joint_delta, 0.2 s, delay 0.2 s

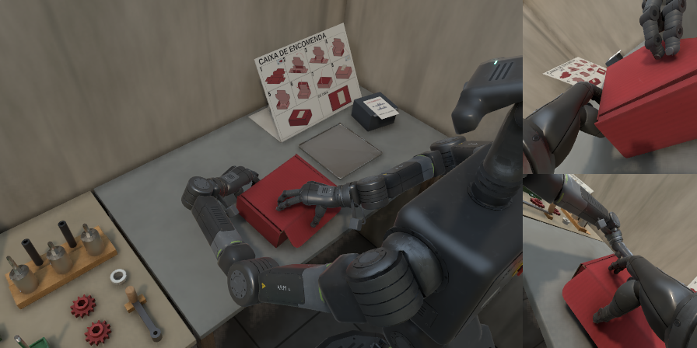R joints 44 31 -81 124 -6 -59 63, 386 45 922, 37 27 -89, 72 52 46, 93, tips 15 -8 124, 24 100 125, 6 101 125, -10 40 66, -22 39 60. L joints 45 14 -24 53 90 -75 -80, 559 70 887, 6 -47 -88, -12 87 -47, 19, tips 15 -29 124, 24 -63 126, 6 -63 126, -10 -41 66, -21 -39 60. Torso joints 351. Base. Camera -142 593 1838, 55 -44 -71, -63 -78 0

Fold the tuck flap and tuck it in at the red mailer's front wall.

R497502502493486513502485t497511502i500500500m500500500r499500500l500500500 L496500500504500500500499t500499500i501499500m500500500r500500500l500500500 B500500500
